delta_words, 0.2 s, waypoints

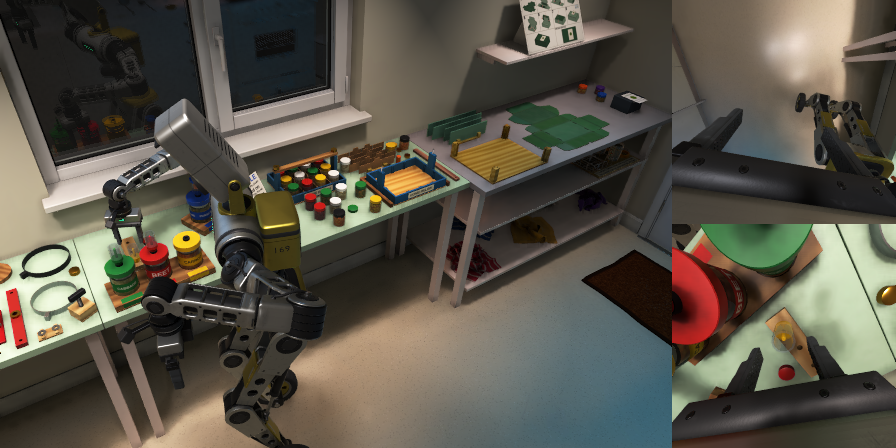R -701 1188 1406, 0 100 0, -99 0 -14, 62. L -338 972 732, 0 100 0, -24 0 97, 110. Base. Camera 1307, 1 62 79, 100 -1 0

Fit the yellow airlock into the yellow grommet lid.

R right 1 down 6 near 1 L right 0 B500500500
